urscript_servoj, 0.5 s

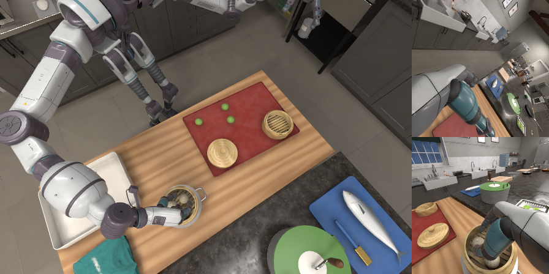R joints 107 73 -90 75 134 -50 -14, 776 -512 157, -6 59 -81, 99 16 4, 25, tips 21 27 153, 22 89 155, 9 54 92. L joints 66 43 3 110 70 -82 87, 753 321 430, 31 -90 -32, -87 -40 29, 119, tips 21 14 152, 30 -130 154, 6 -130 154. Torso joints 470. Base. Camera 897 -517 996, -23 31 -92, 81 59 0
servoj([1.8676, 1.2715, -1.5644, 1.3108, 2.3412, -0.8792, -0.2469]) # right
rq_move(202) # right
set_thumb([0.021, 0.027, 0.153]) # right
set_index([0.022, 0.089, 0.155]) # right
set_middle([0.009, 0.054, 0.092]) # right
servoj([1.1467, 0.7580, 0.0463, 1.9161, 1.2131, -1.4313, 1.5179]) # left
rq_move(0) # left
set_thumb([0.021, 0.014, 0.152]) # left
set_index([0.030, -0.130, 0.154]) # left
set_middle([0.006, -0.130, 0.154]) # left
set_torso([0.470])
set_base([0.000, 0.000, 0.0000])

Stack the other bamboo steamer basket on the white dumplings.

servoj([2.0162, 1.2703, -1.6424, 1.4966, 2.0833, -0.7372, 0.2076]) # right
rq_move(203) # right
set_middle([0.008, 0.054, 0.092]) # right
servoj([1.1451, 0.7577, 0.0459, 1.9159, 1.2124, -1.4308, 1.5174]) # left
set_thumb([0.021, 0.013, 0.152]) # left
